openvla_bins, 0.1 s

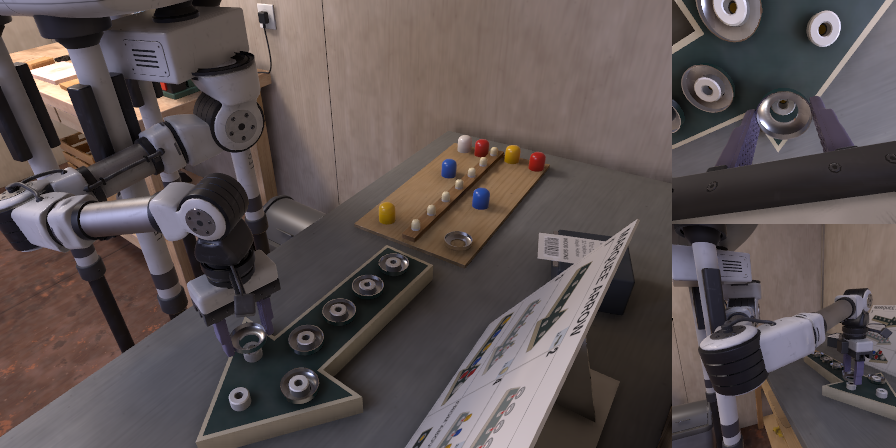R -129 163 701, 8 82 56, -81 38 -45, 53. Base. Camera 597, -7 -82 -56

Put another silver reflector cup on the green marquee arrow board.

128 130 129 128 128 128 101 128 128 128
